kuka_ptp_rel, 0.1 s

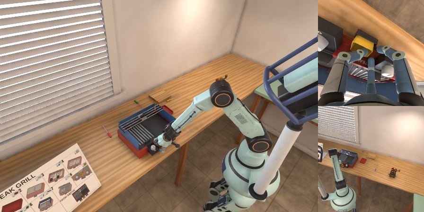R joints -17 34 112 -56 21 5, 527 86 61, 35 -19 -92, 46 89 -1, 24, tips 0 -17 147, 23 11 149, -15 9 147. Torso joints 317. Base. Camera 254 876 1103, 27 -72 -64, -92 -38 4

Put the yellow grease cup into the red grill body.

PTP_REL {A1 -0.33, A2 -2.56, A3 1.22, A4 2.29, A5 1.01, A6 -2.22}
GRIP(27.7)
SET_index({index_x -4.6, index_y -1.2, index_z -1.6})
SET_middle({middle_x 1.5, middle_y -0.1, middle_z -0.7})
